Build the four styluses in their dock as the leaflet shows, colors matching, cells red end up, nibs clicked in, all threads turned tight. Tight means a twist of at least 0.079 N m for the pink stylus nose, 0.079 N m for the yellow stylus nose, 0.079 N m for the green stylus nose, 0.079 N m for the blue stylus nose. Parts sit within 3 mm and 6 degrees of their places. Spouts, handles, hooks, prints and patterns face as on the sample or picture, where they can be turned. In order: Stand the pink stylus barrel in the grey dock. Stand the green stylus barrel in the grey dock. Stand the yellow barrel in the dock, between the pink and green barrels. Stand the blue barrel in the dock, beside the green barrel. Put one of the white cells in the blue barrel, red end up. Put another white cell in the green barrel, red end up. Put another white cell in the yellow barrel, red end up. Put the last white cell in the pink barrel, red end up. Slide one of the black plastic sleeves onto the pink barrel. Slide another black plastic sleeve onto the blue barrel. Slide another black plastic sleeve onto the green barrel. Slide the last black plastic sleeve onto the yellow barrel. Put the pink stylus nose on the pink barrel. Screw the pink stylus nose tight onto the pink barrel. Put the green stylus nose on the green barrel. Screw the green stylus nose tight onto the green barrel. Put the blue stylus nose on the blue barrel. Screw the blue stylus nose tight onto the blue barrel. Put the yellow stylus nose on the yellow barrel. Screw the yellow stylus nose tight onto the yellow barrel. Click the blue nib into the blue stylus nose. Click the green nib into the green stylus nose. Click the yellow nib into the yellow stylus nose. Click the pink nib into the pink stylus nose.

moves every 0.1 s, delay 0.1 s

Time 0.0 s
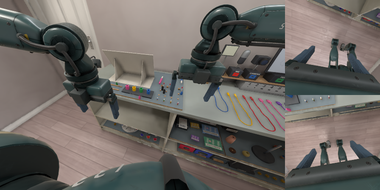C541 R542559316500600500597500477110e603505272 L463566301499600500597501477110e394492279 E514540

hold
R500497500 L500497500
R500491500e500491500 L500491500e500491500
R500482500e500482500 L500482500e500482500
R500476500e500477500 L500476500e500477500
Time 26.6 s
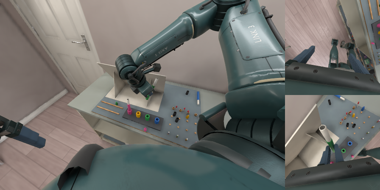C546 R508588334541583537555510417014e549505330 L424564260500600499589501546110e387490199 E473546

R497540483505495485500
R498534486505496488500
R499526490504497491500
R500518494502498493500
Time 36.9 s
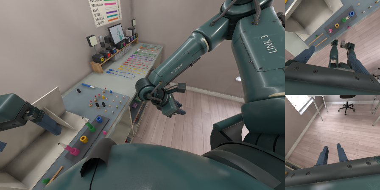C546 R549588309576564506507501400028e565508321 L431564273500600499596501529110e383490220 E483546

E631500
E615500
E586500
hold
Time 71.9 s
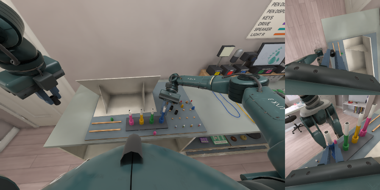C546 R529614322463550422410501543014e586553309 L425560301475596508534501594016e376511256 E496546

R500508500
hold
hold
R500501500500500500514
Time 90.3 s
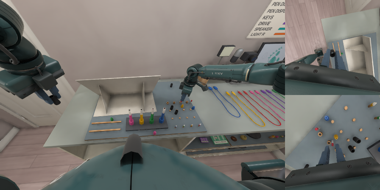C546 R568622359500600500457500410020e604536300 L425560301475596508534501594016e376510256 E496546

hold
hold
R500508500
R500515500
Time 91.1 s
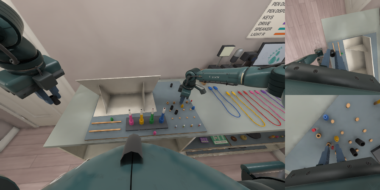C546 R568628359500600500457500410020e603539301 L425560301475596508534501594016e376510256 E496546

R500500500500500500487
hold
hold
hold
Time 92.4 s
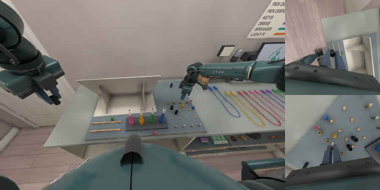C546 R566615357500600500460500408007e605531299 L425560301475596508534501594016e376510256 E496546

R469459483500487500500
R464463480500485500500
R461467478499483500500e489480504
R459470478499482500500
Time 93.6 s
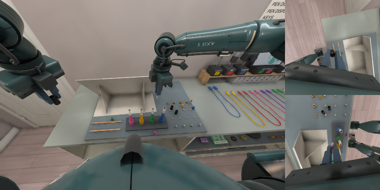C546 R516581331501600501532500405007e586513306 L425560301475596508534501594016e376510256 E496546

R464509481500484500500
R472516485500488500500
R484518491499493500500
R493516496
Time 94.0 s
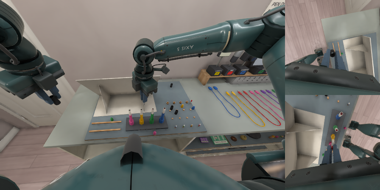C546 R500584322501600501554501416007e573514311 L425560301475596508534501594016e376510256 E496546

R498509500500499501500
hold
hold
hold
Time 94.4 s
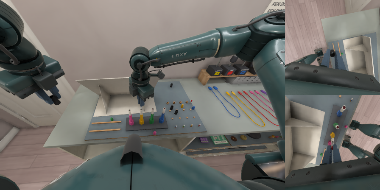C546 R498589321500600500557500418007e571516312 L425560301475596508534501594016e376510256 E496546

R500503500
R500506500
R501506500
R501505500
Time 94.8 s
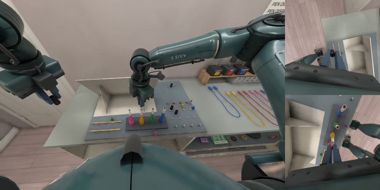C546 R498590321500600500557500418007e571517312 L425560301475596508534501594016e376510256 E496546

R500505500
R499506500
R499508500
R500510500
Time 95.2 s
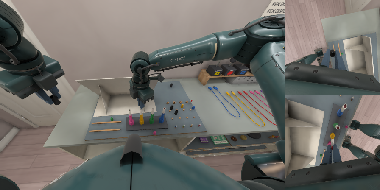C546 R498593321500600500557500418007e571518312 L425560301475596508534501594016e376510256 E496546

R500512500
R500512500
R500511500
R500508499
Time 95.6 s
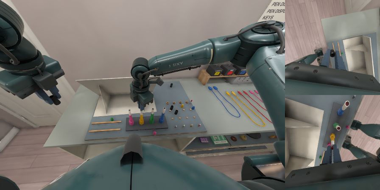C546 R498598321500600500557500418007e570521313 L425560301475596508534501594016e376510256 E496546

R500504500
R500501500
hold
hold
R500500500500500500513
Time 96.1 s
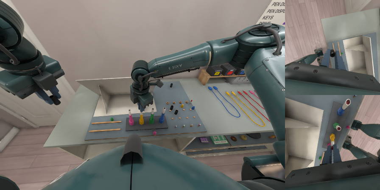C546 R498599321500600500557500418007e570522314 L425560301475596508534501594016e376510256 E496546

hold
hold
hold
R504496502500502500500
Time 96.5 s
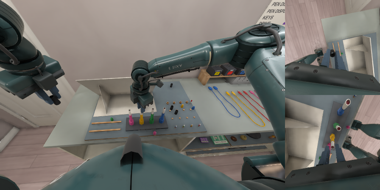C546 R498599321500600500557500418020e570522314 L425560301475596508534501594016e376510256 E496546

R511490505500505500500e510491496
R522487510500509500500
R534488515500514500500
R541491518500518500500
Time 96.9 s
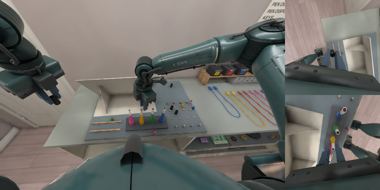C546 R503596323500600500550500414020e575519312 L425560301475596508534501594016e376510256 E496546

R543494518500519500500
R543496518500518499500
R543498519500518499500
R543500520500518500500e526500485
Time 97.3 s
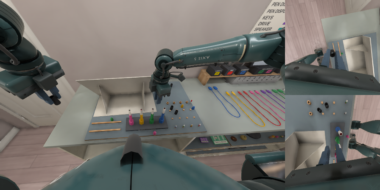C546 R521593331500600500526500403020e590519306 L425560301475596508534501594016e376510256 E496546

R543501519500518500500
R542502519500518500500
R542505519500518500500
R543507519500518499500
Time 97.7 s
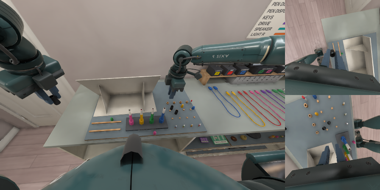C546 R540593339500600500498500400020e601520300 L425560301475596508534501594016e376510256 E496546

R543508519500518499500
R542510519500518500500
R543512519500519500500e511505491
R543516518500518499500
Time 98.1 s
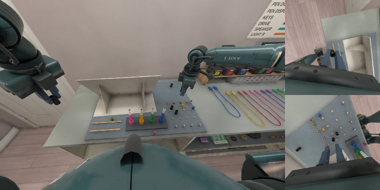C546 R558597348500600500471500404020e609524295 L425560301475596508534501594016e376510256 E496546

R542519519501518499500
R541525518501517500500
R537531517500516500500
R530535514500513500500
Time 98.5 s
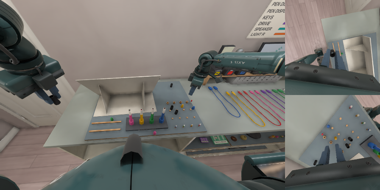C546 R579607356500600500444500417020e612530293 L425560301475596508534501594016e376510256 E496546

R520534509501508500500
R510528505501504499500
R504520502500502499500
R501512501
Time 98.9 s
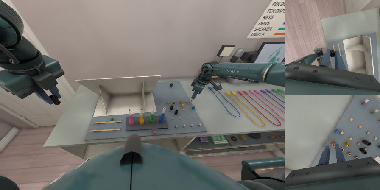C546 R586620360501600500435500424020e610536295 L425560301475596508534501594016e376510256 E496546

R500505500
hold
R500500500
hold
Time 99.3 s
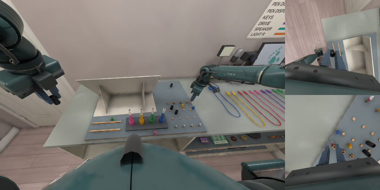C546 R587622360501600500435500424020e610536296 L425560301475596508534501594016e376510256 E496546

R500504500
R500512500
R500514501
R500511501
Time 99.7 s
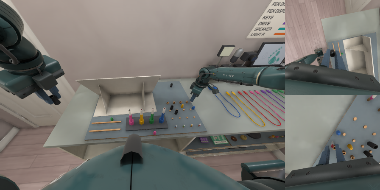C546 R587626360501600500435500424020e609537296 L425560301475596508534501594016e376510256 E496546

R500506500
hold
hold
R500500500500500500487
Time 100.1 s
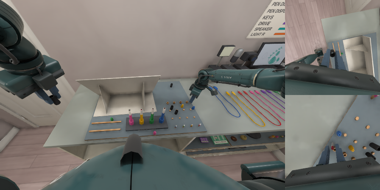C546 R587628360501600500435500424020e609539297 L425560301475596508534501594016e376510256 E496546

hold
hold
hold
R500499500
R500497500500500500497
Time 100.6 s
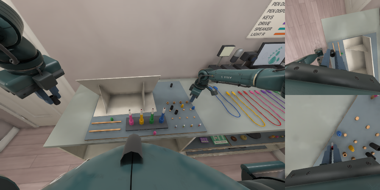C546 R587628360501600500435500424007e609539297 L425560301475596508534501594016e376510256 E496546

R500494500
R500491500
R499487500
R496478498500499500500e503487497
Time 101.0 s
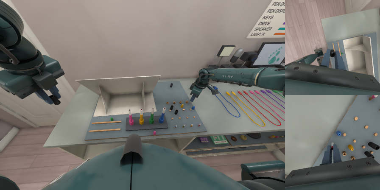C546 R587626360501600500435500424007e609538296 L425560301475596508534501594016e376510256 E496546

R491468496500497500500e504481495
R480462492500494500500
R470462488500492500500
R462465486500489500500
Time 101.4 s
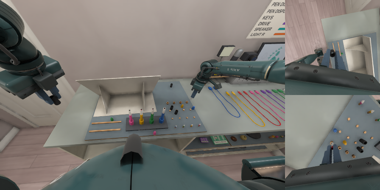C546 R582613358501600500439501421007e611531294 L425560301475596508534501594016e376510256 E496546

R458469484499488500500
R456474483499487500500
R454477482500487501500
R452480481500486501500e486487509
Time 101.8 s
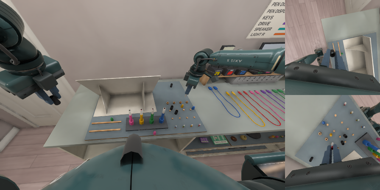C546 R562598350501600500456501410007e608524295 L425560301475596508534501594016e376510256 E496546

R452482481499486500500e481485512
R452485481499486500500e479487513
R451486481500486500500e476489514
R450487481500485500500e473490515
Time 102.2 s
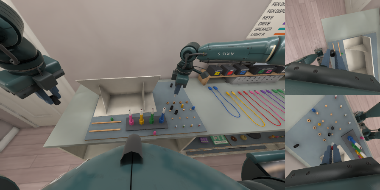C546 R544591343501600500473500404007e602519299 L425560301475596508534501594016e376510256 E496546

R450489481500485500500e471491515
R450491480500486501500e467492515
R450493481499486501500
R449494481500485501500
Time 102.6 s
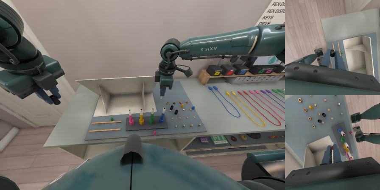C546 R519586334501600501497501400007e585514307 L425560301475596508534501594016e376510256 E496546

R450496481500485500500
R450497480500485500500
R450500481500486500500
R457504484500488501500e461501506
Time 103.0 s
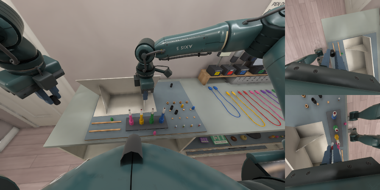C546 R497584325500600501520501402007e567514312 L425560301475596508534501594016e376510256 E496546

R466507487500490501500e469501503
R477509491500493500500
R487510495500496500500
R495507498
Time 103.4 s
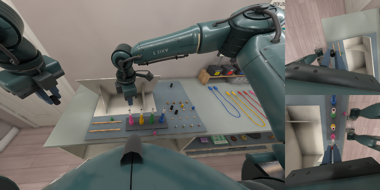C546 R485587320501600501532500405007e557514313 L425560301475596508534501594016e376510256 E496546

hold
R500500500
hold
hold
R500503500
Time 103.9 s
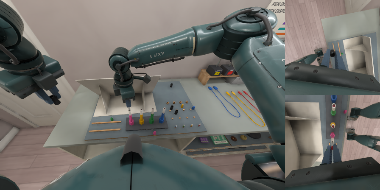C546 R483589320500600501533501406007e556515313 L425560301475596508534501594016e376510256 E496546

R500506501
R500506501
R500505500
R500505500
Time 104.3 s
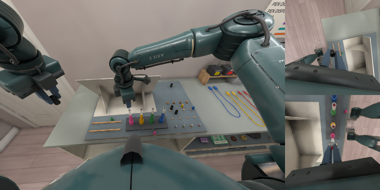C546 R483591320500600501533500406007e556517313 L425560301475596508534501594016e376510256 E496546

R500506500
R500508500
R500510499
R500512499
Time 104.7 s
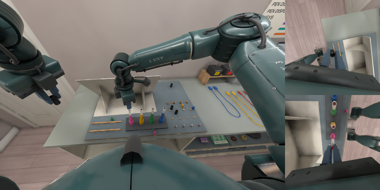C546 R483593320500600501533500406007e555518314 L425560301475596508534501594016e376510256 E496546

R500512500
R500510501
R500508501
hold
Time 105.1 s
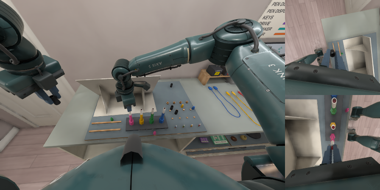C546 R483598320500600501533500406007e555520314 L425560301475596508534501594016e376510256 E496546

hold
R500500500
hold
R500500500500500500513
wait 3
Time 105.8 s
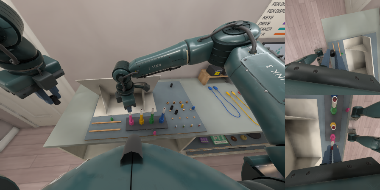C546 R483599320500600501533501406007e554521314 L425560301475596508534501594016e376510256 E496546

hold
hold
hold
hold
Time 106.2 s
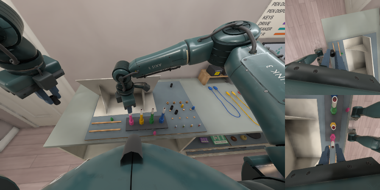C546 R483599320500600501533501406020e554521314 L425560301475596508534501594016e376510256 E496546

R500499498
R502493490
R505486482500499500500
R513477474501496499500
R522470472503493497510
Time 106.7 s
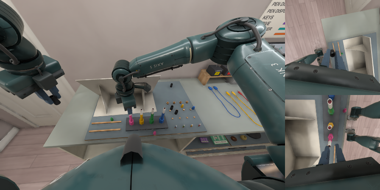C546 R484596316500600501534501406020e556519314 L425560301475596508534501594016e376510256 E496546

R533471484505489496500
R543476499506486494500 L502500500
R547485515506484494500e538486488 L510498503500497500500
R547491525506483494500 L521497506500493500500
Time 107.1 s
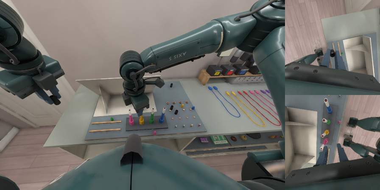C546 R498584309505600508548505412030e567509310 L426560301475596508534501594016e376510257 E496546

R546497533506483494500 L534500511500488500500
R544501537506484494500 L545505514500484500500
R541504539506486494500 L549510515500483500500e542481541
R538506540506486494500 L549513514500484499500e544486538
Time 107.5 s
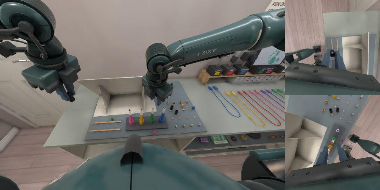C546 R517582322510598519568507428030e584509305 L439560306473596504518501598016e387503269 E496546

R536509542505486495500 L548516514500484499500e545492535
R535511543505487495500 L547519514500484499500
R533513543505488495500 L545523514501484500500
R531514543505488496500e513509495 L544526513501484500500
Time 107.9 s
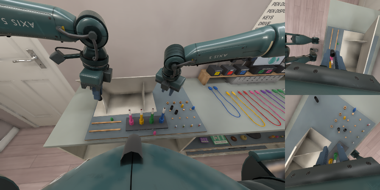C546 R533586340512595529582506443030e595513302 L460566312473596497494501600016e406499285 E496546

R529515544505488496500 L540530512500486499500
R528516545505489496500 L536534511500488499500
R525519545505490497500 L526534508501491500500
R524520545505490497500 L517531505501494500500
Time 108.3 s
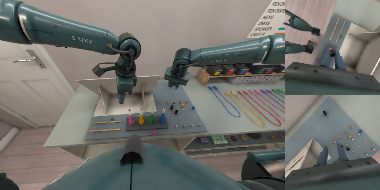C546 R548594362513591538592504460030e600520301 L479581317474596492471501596016e427507298 E496546

R522522545504491497500 L509524503
R519524546504492497500 L503518501500499499500
R516526546504493497500 L500510501
R513527545503493498500
